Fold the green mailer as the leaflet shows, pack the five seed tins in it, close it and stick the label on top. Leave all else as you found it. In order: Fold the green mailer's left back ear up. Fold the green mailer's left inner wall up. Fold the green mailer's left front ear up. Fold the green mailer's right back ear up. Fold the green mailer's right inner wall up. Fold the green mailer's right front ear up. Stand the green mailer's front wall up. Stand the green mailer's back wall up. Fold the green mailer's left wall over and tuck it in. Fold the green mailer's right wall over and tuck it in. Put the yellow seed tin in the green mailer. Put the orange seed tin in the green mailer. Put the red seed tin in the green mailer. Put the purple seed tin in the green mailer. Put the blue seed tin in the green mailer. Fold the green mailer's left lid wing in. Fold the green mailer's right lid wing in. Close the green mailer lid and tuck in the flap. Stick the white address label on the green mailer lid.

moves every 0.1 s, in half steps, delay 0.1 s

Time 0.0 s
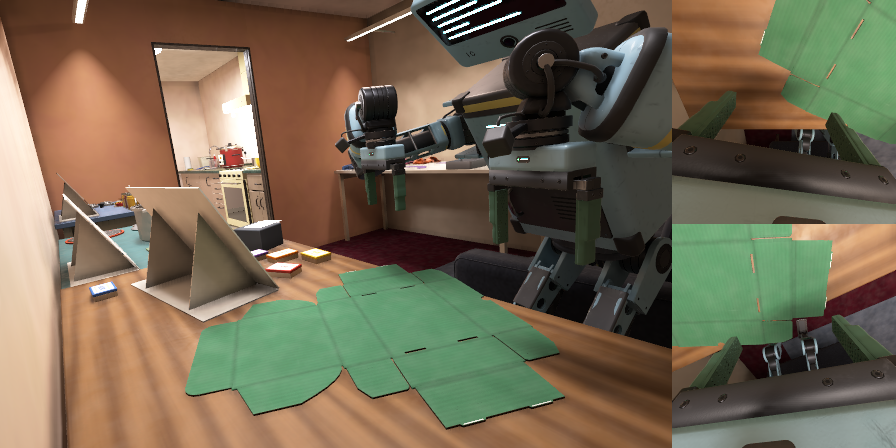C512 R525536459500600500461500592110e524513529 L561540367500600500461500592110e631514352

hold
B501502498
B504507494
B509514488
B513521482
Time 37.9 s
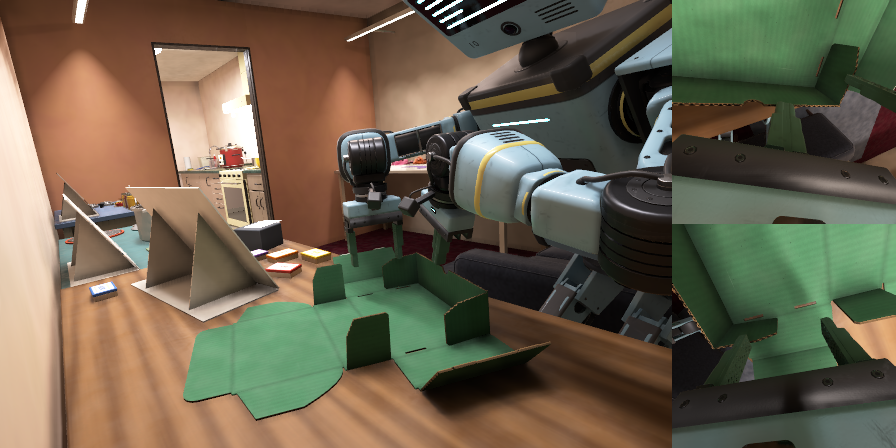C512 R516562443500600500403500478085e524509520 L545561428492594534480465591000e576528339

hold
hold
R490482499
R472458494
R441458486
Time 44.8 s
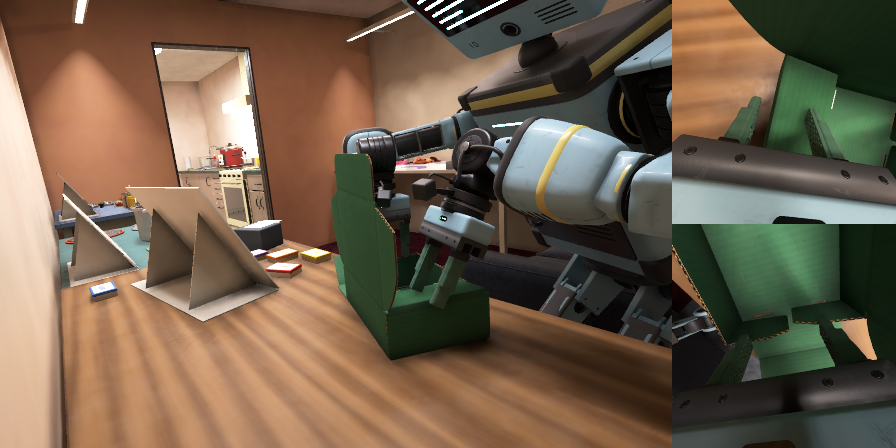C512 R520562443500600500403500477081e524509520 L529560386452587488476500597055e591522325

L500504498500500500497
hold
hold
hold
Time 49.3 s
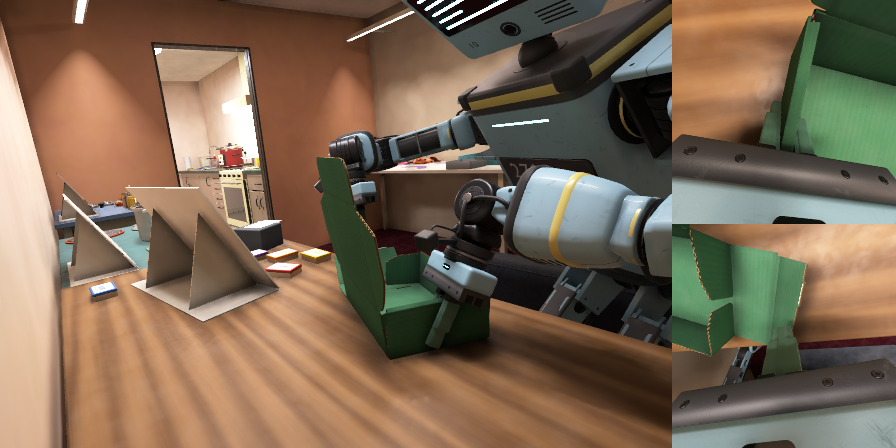C512 R510559475508595471450529581000e537514561 L529577383453588490478499598008e597528324

R480526527491534487500
R481526523491532487500
R483530515487528487500
R488536507483522487500
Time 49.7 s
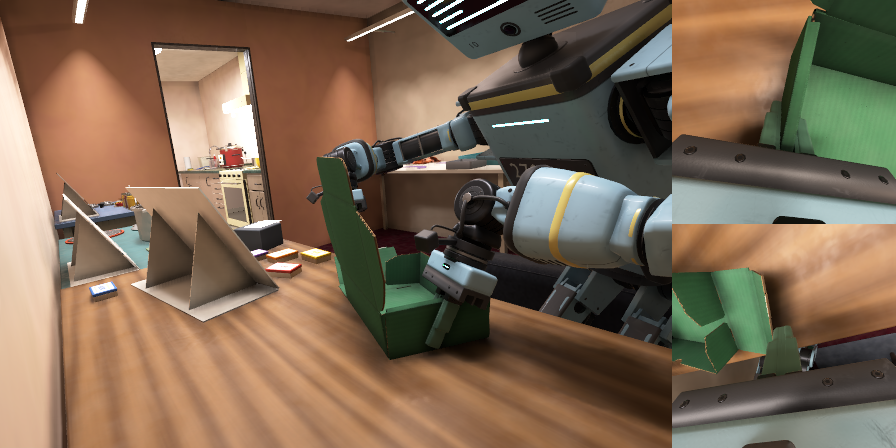C512 R507564479510592463471538588000e540516565 L529577383453588490478499598008e597528324

R494544494475512488500
R501548476470504492500
R508548460478500495500
R511538449
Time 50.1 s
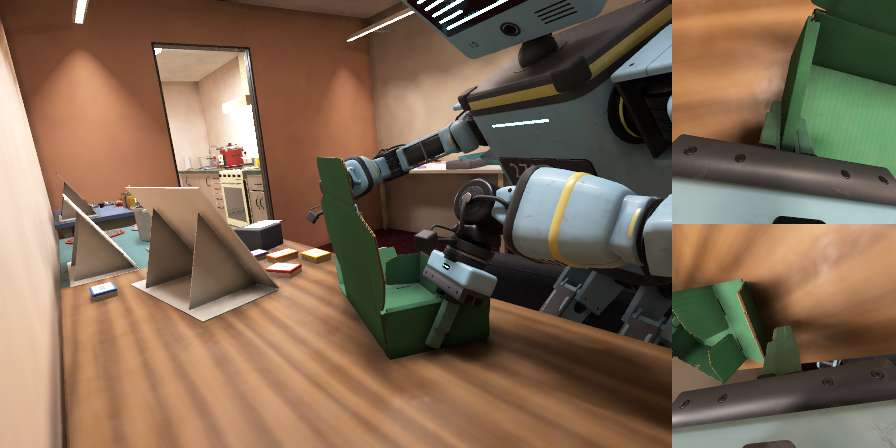C512 R506574477513583446481556581000e545523568 L529577383453588490478499598008e596528324

R511522447498500500500
R511506453e484504475
R506486468
R503470482502502502514
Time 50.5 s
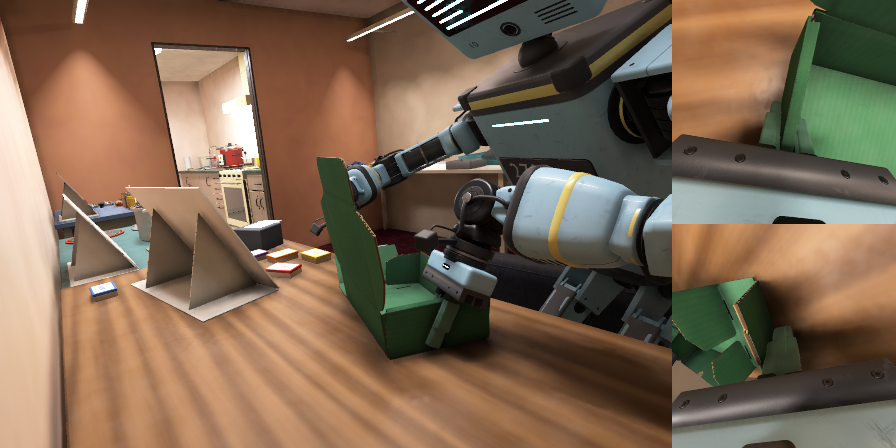C512 R509577466514582444481557580000e542527563 L529577383453588490478499598008e596528324

R503456484507502510507
R503446476513504519522
R504448468518506525500
R504454464520508529530
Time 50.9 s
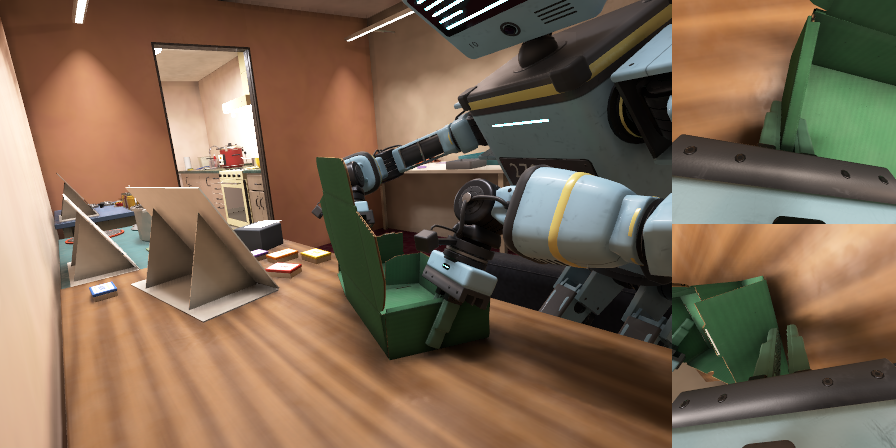C512 R509567462504587450478549584017e539523561 L529577383454588490478500597008e596528324

R506460460522508531500
R507466456524506530515
R507472450524506528500
R507482446522508527500e461474413
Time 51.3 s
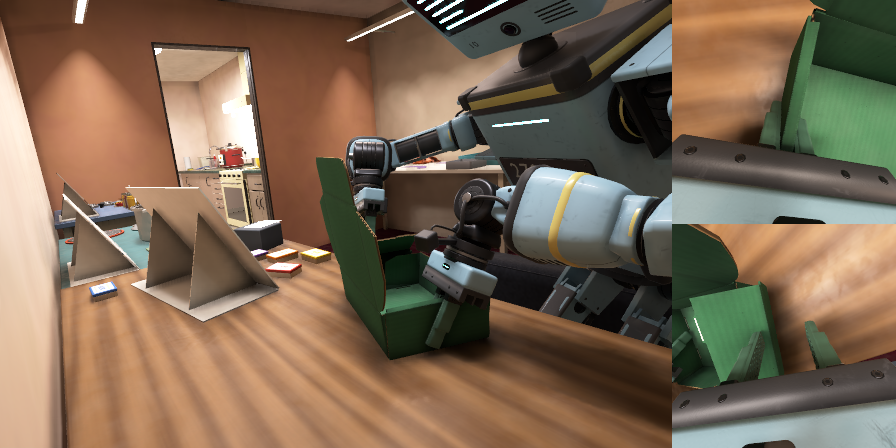C512 R511558452479592468474526593050e530516546 L529577383454588490477500597008e596528324

R507492444522508529500
R507500444520506529500
R507510452518506527500
R504514466516506525505
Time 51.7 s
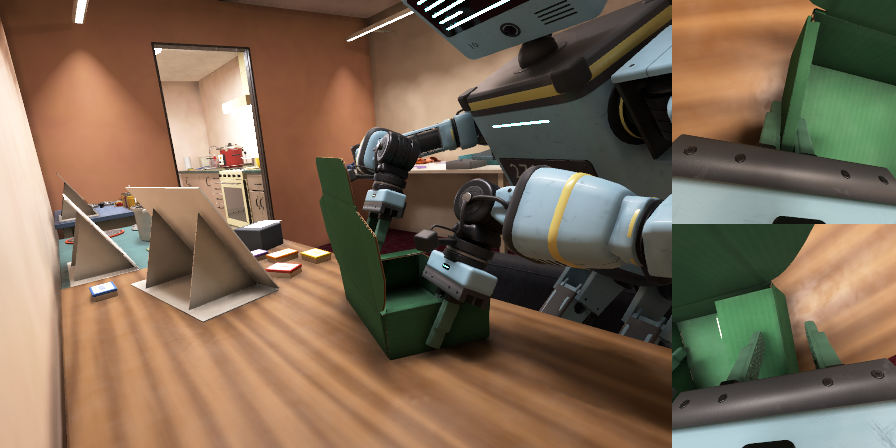C512 R513558441458589484476506597050e524513526 L529577383454588490477500597008e596528324

R501512482
R500506494504500504497
hold
R500502500500500500500
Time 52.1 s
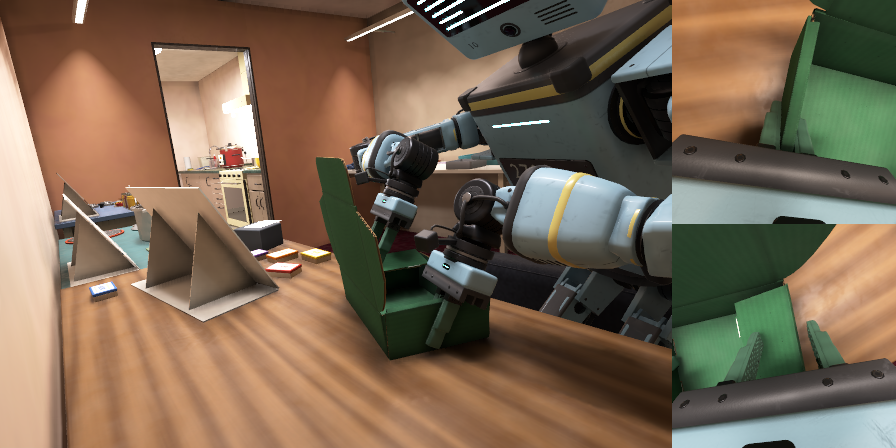C512 R513559439451587489477500597052e524513521 L529577383454588490477500597008e596528324

hold
hold
R500518494
R501534490500500500492
R500540494
